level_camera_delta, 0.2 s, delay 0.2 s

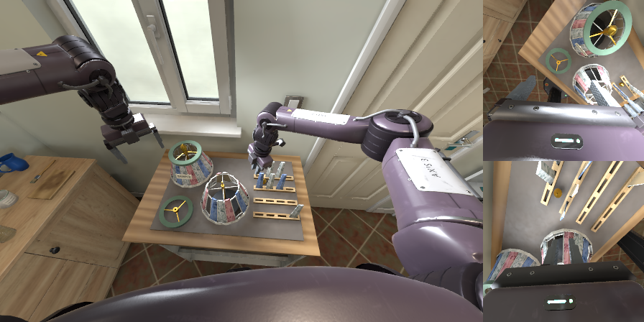R 64 584 418, -10 99 1, 48 6 -88, 20. L -332 406 365, 0 100 0, 81 0 58, 110. Base. Camera 806, 0 78 62, 100 0 0

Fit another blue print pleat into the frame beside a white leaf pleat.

R601520508496556490500 L501500500 B500500500
